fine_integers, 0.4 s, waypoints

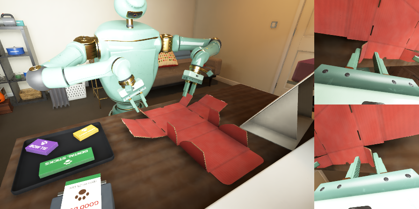R 466 -88 58, 12 37 -92, -3 -93 -38, 36. L 460 184 60, 13 -38 -92, 6 -92 39, 36. Base. Camera 1083 -344 404, -78 43 -45, 48 88 0
46580,-8837,5820,-27522,757,-1523,3612,46035,18362,6022,27422,1138,1637,3618,0,0,0

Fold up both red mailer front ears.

46530,-5736,3970,-27251,766,-1500,3592,46137,11973,6625,27137,1111,1643,3600,-1,19,-2
